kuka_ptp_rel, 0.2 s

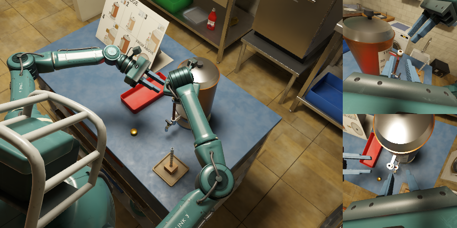R joints 95 -4 -79 66 -103 81 31, 543 133 295, 33 26 -91, 62 -78 1, 33. L joints 79 72 -86 96 153 -42 103, 527 243 265, 40 -85 -34, -90 -43 -1, 31. Torso joints 493. Base. Camera 75 -329 1120, 39 43 -82, 77 -64 3

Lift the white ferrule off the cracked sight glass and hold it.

R: PTP_REL {A1 -0.88, A2 -6.39, A3 -1.16, A4 -8.46, A5 -0.88, A6 -2.41, A7 -1.85}
L: PTP_REL {A1 0.02, A2 -0.02, A3 -0.01, A4 0.02, A5 -0.04, A6 0.03, A7 0.05}
